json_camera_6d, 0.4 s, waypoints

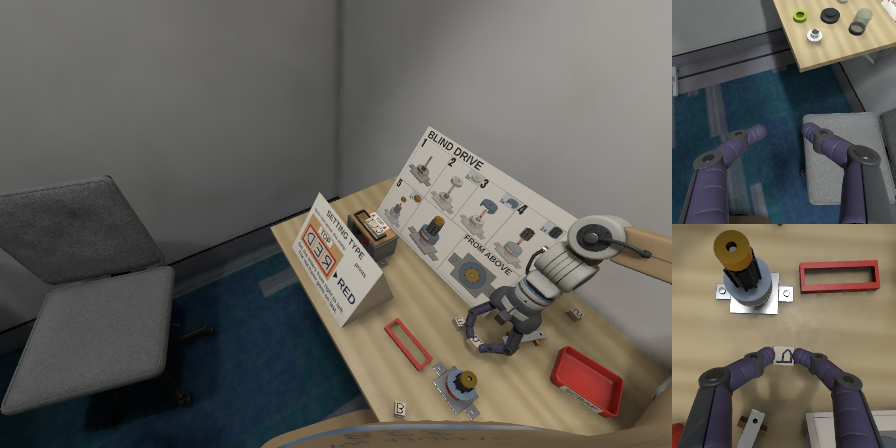R 305 249 629, -36 75 55, -50 -66 56, 16, tips 0 -17 146, 0 16 146. L -815 223 398, -59 64 49, -26 -72 64, 37, tips 0 27 146, 0 -27 146. Base. Head -15 49. Camera 695, 0 -65 -76
{"right": {"position": [0.305, 0.249, 0.629], "rotation": [-0.788, 0.070, -0.611, -0.497, -0.659, 0.565], "gripper": 0.016, "thumb": [0.000, -0.017, 0.146], "index": [0.000, 0.016, 0.146]}, "left": {"position": [-0.815, 0.223, 0.398], "rotation": [-0.762, -0.247, -0.598, -0.264, -0.725, 0.637], "gripper": 0.037, "thumb": [0.000, 0.027, 0.146], "index": [0.000, -0.027, 0.146]}, "base": [0.000, 0.000, 0.000], "head": [-0.261, 0.856]}

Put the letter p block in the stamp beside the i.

{"right": {"position": [0.238, 0.118, 0.658], "rotation": [-0.905, -0.215, -0.366, -0.059, -0.790, 0.611], "gripper": 0.002, "thumb": [0.000, -0.005, 0.141], "index": [0.000, -0.002, 0.139]}, "left": {"position": [-0.815, 0.223, 0.399], "rotation": [-0.763, -0.246, -0.597, -0.264, -0.725, 0.637], "gripper": 0.037, "thumb": [0.000, 0.026, 0.146], "index": [0.000, -0.026, 0.146]}, "base": [0.000, 0.000, 0.000], "head": [-0.261, 0.856]}
